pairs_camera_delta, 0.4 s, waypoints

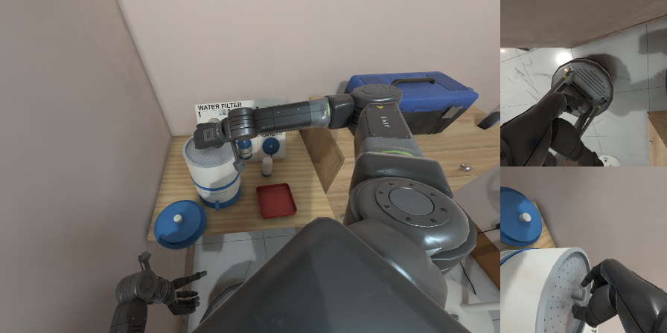R -139 -74 651, -10 2 100, -99 11 -10, 21, tips 15 22 124, 15 72 125, 6 44 74, -10 40 66, -21 39 59. L -174 406 641, 80 8 59, 34 -87 -35, 96, tips 15 12 123, 21 -106 124, 4 -106 125, -13 -107 122, -28 -104 102. Base. Head -39 50. Camera 733, 0 -65 -76

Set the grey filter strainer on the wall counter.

R: position x=+1 y=+4 z=+5 grip=-8 thumb thumb_x=+0 thumb_y=+5 thumb_z=+0 index index_x=+0 index_y=-6 index_z=+0 middle middle_x=+0 middle_y=+0 middle_z=+0 ring ring_x=+0 ring_y=+0 ring_z=+0 little little_x=+0 little_y=+0 little_z=+0 | L: position x=+0 y=+0 z=+0 | base forward=+0 left=+0 turn_left=+0.0
